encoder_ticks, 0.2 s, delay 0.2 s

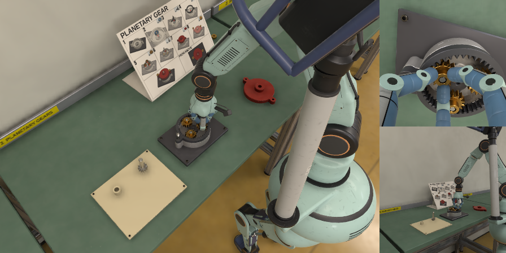R joints -33 17 125 -10 30 -46, 319 208 78, 3 0 -100, 5 100 0, 15, tips 0 -16 146, 14 8 146, -13 8 146. Torso joints 280. Base. Camera -216 601 969, 49 -31 -81, -54 -84 -1
1677,2240,3474,1931,2393,1528,15,0,-16,146,14,8,146,-13,8,146,280,0,0,2048

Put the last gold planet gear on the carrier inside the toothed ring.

1679,2194,3516,1929,2342,1529,24,0,-21,146,17,9,146,-16,10,146,280,0,0,2048
